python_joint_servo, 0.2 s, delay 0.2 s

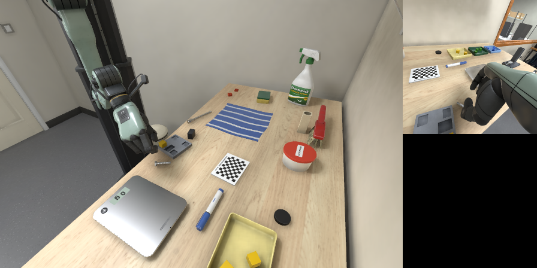R joints -21 -10 137 3 -84 33, 452 197 92, 2 41 -91, 100 -6 -1, 14, tips 22 33 129, 23 79 130, 8 53 90, -13 48 80. Torso joints 712. Camera 947 242 491, -78 18 -61, 26 97 -5
arm.servo_j([-0.367, -0.175, 2.396, 0.048, -1.475, 0.584])
arm.gripper.move(0.014)
arm.move_thumb(0.022, 0.033, 0.129)
arm.move_index(0.023, 0.079, 0.130)
arm.move_middle(0.008, 0.053, 0.090)
arm.move_ring(-0.013, 0.048, 0.080)
torso.move(0.712)

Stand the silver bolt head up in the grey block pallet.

arm.servo_j([-0.367, -0.166, 2.407, 0.047, -1.496, 0.585])
arm.move_index(0.023, 0.080, 0.130)
arm.move_ring(-0.013, 0.049, 0.080)
torso.move(0.670)
